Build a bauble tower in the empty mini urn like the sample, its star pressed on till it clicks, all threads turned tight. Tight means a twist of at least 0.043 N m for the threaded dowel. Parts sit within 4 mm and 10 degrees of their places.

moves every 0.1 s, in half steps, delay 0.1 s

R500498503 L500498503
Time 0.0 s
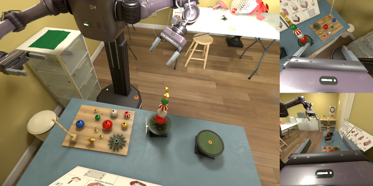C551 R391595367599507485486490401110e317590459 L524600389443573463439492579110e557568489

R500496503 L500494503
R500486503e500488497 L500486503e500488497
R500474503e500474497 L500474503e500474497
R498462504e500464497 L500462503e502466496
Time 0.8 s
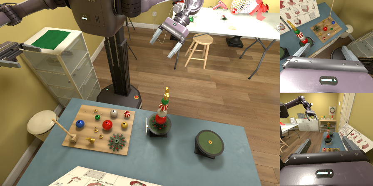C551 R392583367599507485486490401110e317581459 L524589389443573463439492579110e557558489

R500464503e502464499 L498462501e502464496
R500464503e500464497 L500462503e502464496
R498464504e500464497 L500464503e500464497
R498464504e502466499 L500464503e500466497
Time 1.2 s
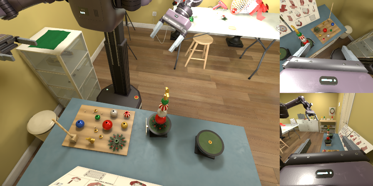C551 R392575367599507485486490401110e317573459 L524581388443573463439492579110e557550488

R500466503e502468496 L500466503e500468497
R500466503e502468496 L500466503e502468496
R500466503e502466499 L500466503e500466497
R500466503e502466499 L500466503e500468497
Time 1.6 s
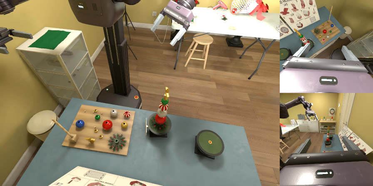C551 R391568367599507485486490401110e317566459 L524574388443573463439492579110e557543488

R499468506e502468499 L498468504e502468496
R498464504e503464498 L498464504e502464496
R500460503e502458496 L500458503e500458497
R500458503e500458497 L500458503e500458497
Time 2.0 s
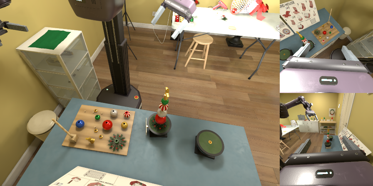C551 R391560367599507485486490401110e317558459 L524566388443573463439492579110e557535488

R500462503e500462497 L500462503e500464497
R500470503e502466499 L498470504e502468499
R498480504e503470498 L498480504e502472499
hold
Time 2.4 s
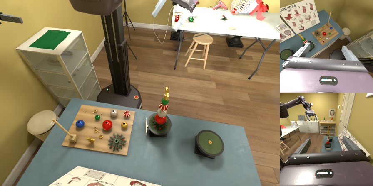C551 R392553367599507485486490401110e317550459 L524559389443573463439492579110e557527489

L500498503
hold
hold
R500496503
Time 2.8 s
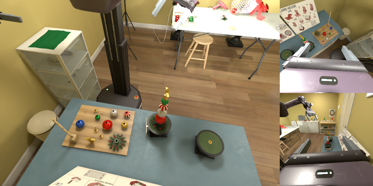C551 R391553367599507485486490401110e317548459 L524558388443573463439492579110e557525489

B500501499
B502505490
B504513474
B507522458
B510529446
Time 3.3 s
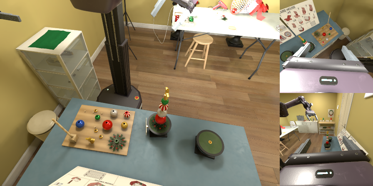C551 R389552368598507482483490402110e318548462 L522558385442573465442493581110e559525483

B513534438
B513536434
B513535435
B511531441
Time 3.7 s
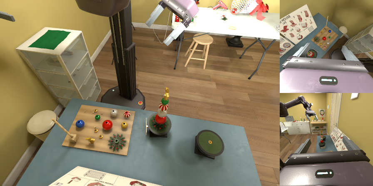C551 R380553369593507464465490407110e327548475 L514558361436573476457492590110e568525452

B509525451
B506518464
B504509481
hold
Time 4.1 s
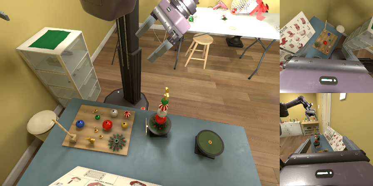C551 R372553372586507450451490413110e336548486 L503559344434573487472492596110e570525426

hold
hold
hold
hold
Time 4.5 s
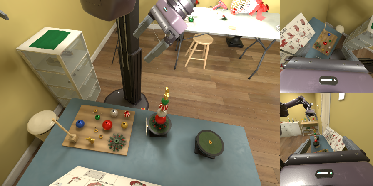C551 R370552373586507450450490414110e336548486 L502558344433573487472492596110e570525424

hold
hold
hold
hold
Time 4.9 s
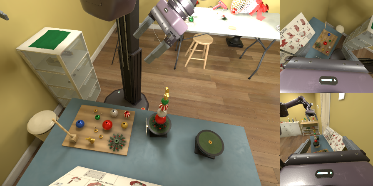C551 R371553372586507450450490414110e336548486 L502558343433573487472492596110e570525424

L494498499
L485500489
L470514472
L455532458
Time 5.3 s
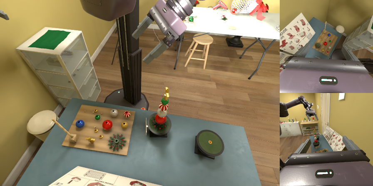C551 R371552373586507450450490414110e336548486 L500558342433573487473492596110e570525422

L441542446
L433548442500500497500
L427550444501498494500e486506402
L424550449501496492500e479506399
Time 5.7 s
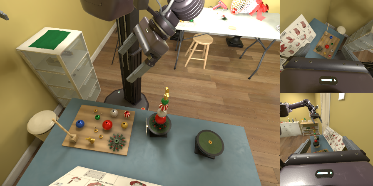C551 R371553372586507450450490414110e336548486 L488567330434574488473492596110e570525407

L419550460502494486500e468506395
L414552471503494480500
L412550480505492476500
L409550490507492473500
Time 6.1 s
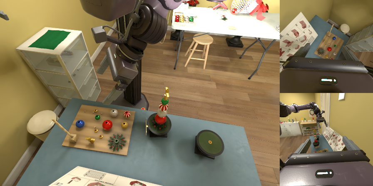C551 R371552372586507450450490414110e336548486 L471579320442581488469492595110e563527384

L408548495507492473500
L408546500507492473500
L409544504507492473500
L408544510507492473500e368512417
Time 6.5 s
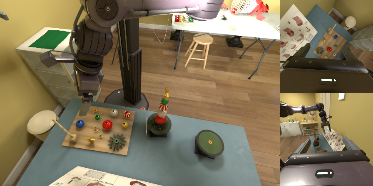C551 R371553372586507450450490414110e336548486 L451591318461591491462493592110e543531359

L407544515507494475500e362498432
L406542516505494476500e359482449
Re500498493 L407544518505494476500e351468465
L409540517506494478500e348462482
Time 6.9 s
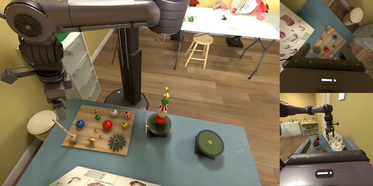C551 R371552372586507450450490414110e336548486 L430601320480598495456496590110e515531344

L417536515506494478500e353466498
L427530516504494482500e359468513
L447522512503496488500e391474520
L469514508501498492500e427488518
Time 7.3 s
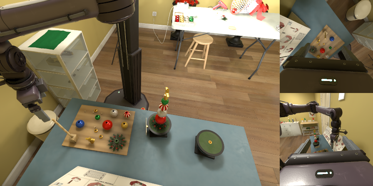C551 R370552373586507450450490414110e336548486 L411610323496600499451499587110e484523343

L488504504e461498511
L500500503e484502505
hold
hold
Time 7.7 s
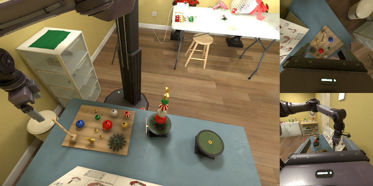C551 R370552373586507450450490414110e336548487 L406612323500600500450500587110e475521345

hold
hold
hold
L505498504
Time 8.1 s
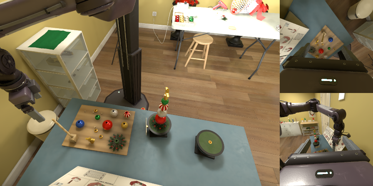C551 R370553373586507450450490414110e336548486 L407612323500600500450500587110e475521345

hold
hold
hold
hold
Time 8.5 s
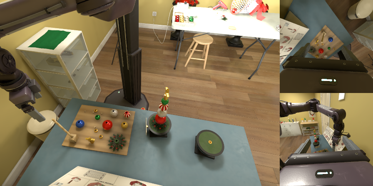C551 R371552373586507450450490414110e336548486 L407612324500600500450500587110e475521345

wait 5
L504498502
hold
hold
L509514499500500500460e490502503
L515532494502500499460
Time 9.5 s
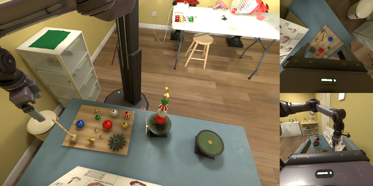C551 R371552373586507450450490414110e336548486 L407612324500600500450500587110e475521345

L521552488502500499460
L524566485502500499500
L520564490502500499500
L514554495502500499460
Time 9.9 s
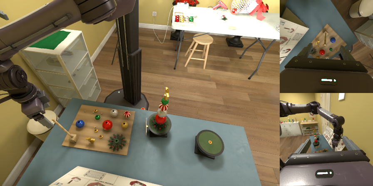C551 R370553373586507450450490414110e336548486 L411625321502600501450500587087e475525345

L507544500500500500460
L504536502498500501462
L502520503
hold
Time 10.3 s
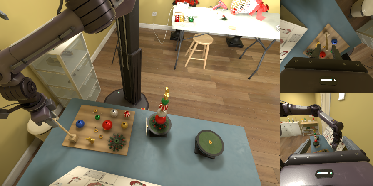C551 R371552373586507450450490414110e336548486 L412634320502600502450500587030e474531345

L503498500500500500500
L504498502500500500479
hold
hold
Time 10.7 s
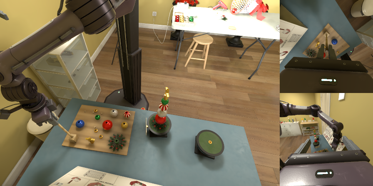C551 R371553373586507450450490414110e336548487 L412634320502600502450500587009e473532345

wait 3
L501482502
L501464502
L503440500
L503424500
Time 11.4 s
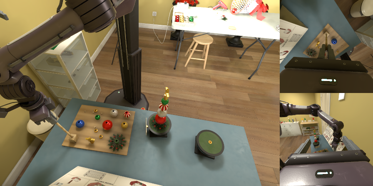C551 R370553373586507450450490414110e336548486 L412631320502600502450499587008e474530345

L503414500
L507416500500498500500e504448505
L523434494498492501500e517450503
L539454489496484505500e539470496
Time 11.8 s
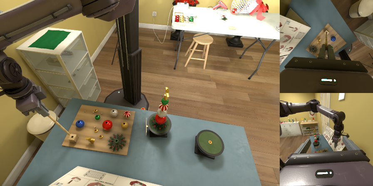C551 R371552373586507450450490414110e336548486 L412613320501600501450500586008e478520345

L561478483496476508500
L578494475495472511500
L587502474495468511500
L587504474494466512500
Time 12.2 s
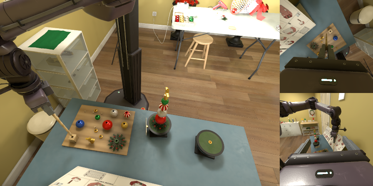C551 R370553373586507450450490414110e336548486 L424607316496600498436499577008e494516343

L587504474494466512500
L587502477494466509500
L588500478494466509500
L589500480494466509500
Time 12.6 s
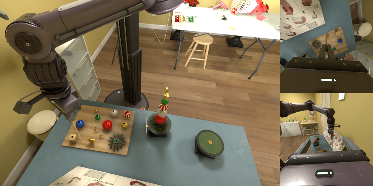C551 R371552373586507450450490414110e336548486 L443608310489599491418496558008e516520346

L592500480494466509500
L593498482496466508500
L595496485496466508500
L598496488497466507500
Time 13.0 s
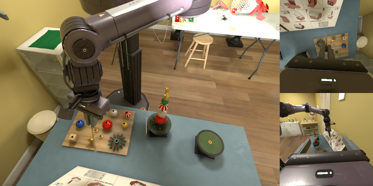C551 R371552373586507450450490414110e336548486 L463608305485598484407492535008e536525354

L597496491498464504500
L599494493498464504500
L601492496498464504500
L603492499500464503500
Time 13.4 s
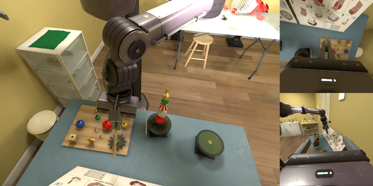C551 R371552372586507450450490414110e336548486 L485608302486597478401488509008e550531366

L602492500501464502500
L601492503502464503500e527526544
L604494506504466502500e525516541
L605496508504466502500e523496538
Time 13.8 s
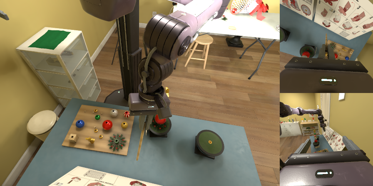C551 R371552372586507450450490414110e336548486 L508606301490596475403485481008e559537378

L606498510506464501500e518480529
L604496511507464503500e515470524
L604498514508466501500e511468519
L605498515510466500500e508464514
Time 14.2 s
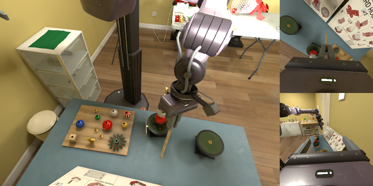C551 R371552372586507450450490414110e336548486 L532606303495597478412485455008e564534386

L605500518510466500500e501460509
L603502519510466500500e498458501
L604502521513466501500e493462490
L604500521513466501500e488466479
